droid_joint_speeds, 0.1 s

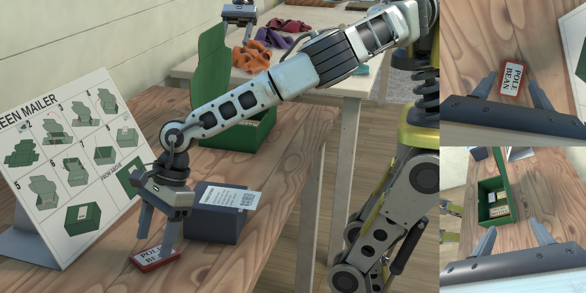R joints 83 34 -81 43 127 -87 -86, 582 -205 228, -6 70 -71, 100 7 -1, 69. L joints 78 74 -111 59 89 -48 53, 410 656 41, 15 27 -95, 88 -48 0, 68. Torso joints 434. Base. Camera -26 1405 612, 35 -85 -40, -93 -38 0

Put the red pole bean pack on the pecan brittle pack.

[0.00, 0.00, 0.00, -0.01, 0.00, 0.00, 0.00, 0.38, -0.21, -0.14, 0.01, -0.19, 0.14, 0.17, -0.06, 0.39, 0.000, 0.000, 0.000, 0.00]
